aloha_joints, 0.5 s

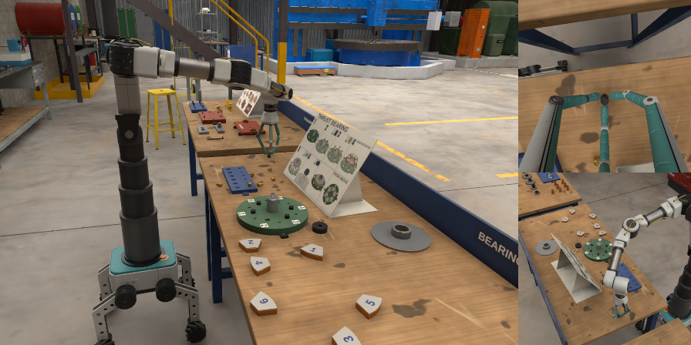R joints 84 8 -108 52 -84 71 -95, 627 35 845, 0 0 -100, 76 -65 0, 21, tips 0 -16 200, 15 8 199, -15 8 199. Torso joints 418. Base. Camera 66 -1620 1434, 27 89 -37, 96 -29 1
[1.462, 0.132, -1.887, 0.903, -1.466, 1.235, -1.665, 0.12, 0.000, -0.016, 0.200, 0.015, 0.008, 0.199, -0.015, 0.008, 0.199, 0.418, 0.000, 0.000, 0.000]

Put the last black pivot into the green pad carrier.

[1.461, 0.132, -1.887, 0.903, -1.467, 1.233, -1.664, 0.00, 0.000, -0.010, 0.199, 0.010, 0.006, 0.199, -0.010, 0.006, 0.199, 0.418, 0.000, 0.000, 0.000]
